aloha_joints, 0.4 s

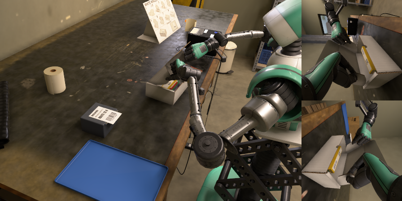R joints 79 75 -75 129 72 -23 -41, 509 -117 140, 75 13 -64, 0 98 21, 1, tips 15 26 124, 19 39 121, 6 45 63, -10 43 56, -22 42 51. L joints 49 54 -44 129 54 -43 -37, 508 58 139, 75 -12 -65, -1 98 -20, 1, tips 14 -26 124, 19 -39 121, 6 -45 62, -10 -43 56, -22 -42 51. Torso joints 222. Base. Camera 117 1040 748, 36 -73 -59, -88 -48 5
[0.862, 0.947, -0.762, 2.255, 0.950, -0.759, -0.638, 0.01, 0.014, -0.026, 0.124, 0.019, -0.039, 0.121, 0.006, -0.045, 0.062, -0.010, -0.043, 0.056, -0.022, -0.042, 0.051, 1.372, 1.302, -1.313, 2.250, 1.257, -0.401, -0.715, 0.01, 0.015, 0.026, 0.124, 0.019, 0.039, 0.121, 0.006, 0.045, 0.063, -0.010, 0.043, 0.056, -0.022, 0.042, 0.051, 0.222, 0.000, 0.000, 0.000]

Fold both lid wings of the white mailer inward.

[0.787, 0.972, -0.768, 2.287, 0.847, -0.674, -0.635, 0.00, 0.017, -0.041, 0.120, 0.021, -0.029, 0.116, 0.006, -0.045, 0.062, -0.011, -0.043, 0.056, -0.021, -0.041, 0.051, 1.304, 1.325, -1.319, 2.281, 1.072, -0.319, -0.630, 0.00, 0.017, 0.040, 0.120, 0.020, 0.030, 0.116, 0.006, 0.045, 0.063, -0.011, 0.044, 0.055, -0.021, 0.041, 0.051, 0.222, 0.000, 0.000, -0.001]
